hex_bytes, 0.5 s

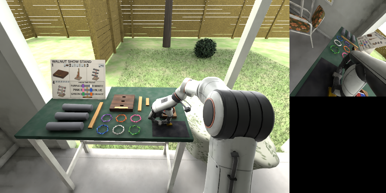R 92 609 572, -1 100 0, -99 -1 12, 5, tips 25 46 155, 26 83 157, 9 63 90, -14 59 81, -31 58 73. Base. Camera 618, 0 58 81, 100 0 0

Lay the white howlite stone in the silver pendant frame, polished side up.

7A97D85DD808803B27FFF8008008008008008008008008007FF8127F4800800800800800800
